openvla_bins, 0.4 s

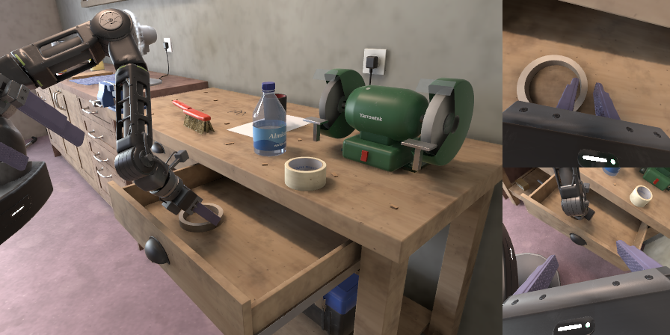R -314 -29 535, 42 47 77, 90 -30 -31, 110. L -107 130 925, 55 53 65, 60 29 -75, 30. Camera 1235, -4 -92 -39

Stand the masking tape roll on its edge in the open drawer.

128 128 128 128 128 128 255 158 85 85 131 137 127 176
